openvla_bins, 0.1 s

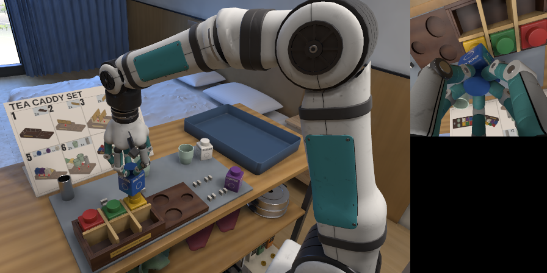R -195 79 729, -8 83 56, -85 -35 40, 27, tips 0 -21 146, 18 -5 144, 12 16 146, -13 19 147, -23 -7 146. Camera 651, 8 -86 -51

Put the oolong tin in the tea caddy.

120 136 113 127 138 135 20 128 128 128 128 128 128 128 128 128 128 128 128 128 128 128
